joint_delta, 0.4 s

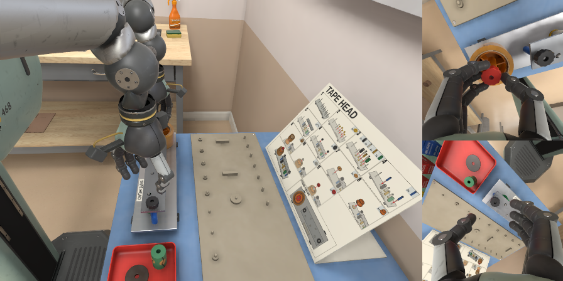R joints 136 39 -117 128 -71 29 41, 416 -174 190, 1 0 -100, -70 71 0, 61, tips 0 -40 145, 23 39 146, 0 39 147, -23 39 146. L joints 130 31 -126 129 -58 18 -112, 418 146 108, 1 -1 -100, -40 -92 1, 32, tips 0 23 144, 23 -13 144, 0 -27 147, -23 -13 144. Torso joints 712. Base. Camera 476 -539 583, 14 77 -63, 99 -12 7

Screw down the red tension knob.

R501500501499499502499501t500498500i500502500m500500500r500502500 L494502505496494501549485t500485495i500503499m500512497r500501500 B500500500
